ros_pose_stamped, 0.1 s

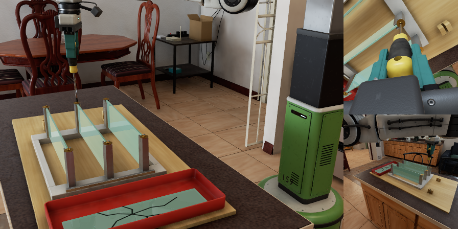R 872 -118 302, 2 0 -100, -42 -91 -1, 31. Base. Camera 1111 1123 551, -40 -85 -35, -90 43 1
pose: {position: {x: 0.8720, y: -0.1183, z: 0.3022}, orientation: {x: -0.977, y: 0.213, z: -0.009, w: 0.001}}
gripper: {position: 0.0313}
base: {forward: 0.0000, left: 0.0000, turn_left: 0.000}

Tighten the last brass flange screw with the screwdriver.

pose: {position: {x: 0.8717, y: -0.1180, z: 0.3008}, orientation: {x: -0.893, y: 0.450, z: -0.005, w: -0.004}}
gripper: {position: 0.0218}
